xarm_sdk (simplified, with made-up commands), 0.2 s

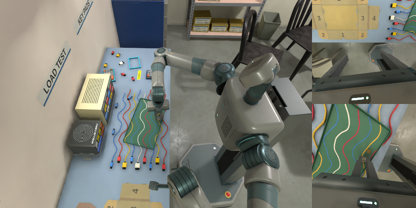R 444 -196 21, 0 0 -100, -100 -2 0, 16. L 430 337 273, 0 0 -100, 0 -100 0, 128. Base. Camera 512 476 1119, -5 -58 -81, -100 10 -1
right.set_servo_cartesian([444.1, -195.7, 21.5, 179.8, 0.2, -89.0])
right.set_gripper_position(108)
left.set_servo_cartesian([429.6, 336.6, 272.8, -180.0, 0.1, 0.1])
left.set_gripper_position(850)
base.move(0.0, 0.0, 0.0)

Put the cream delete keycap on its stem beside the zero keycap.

right.set_servo_cartesian([443.8, -196.7, 31.2, 180.3, 0.1, -91.5])
right.set_gripper_position(86)
left.set_servo_cartesian([429.5, 336.7, 272.8, -180.0, 0.1, 0.1])
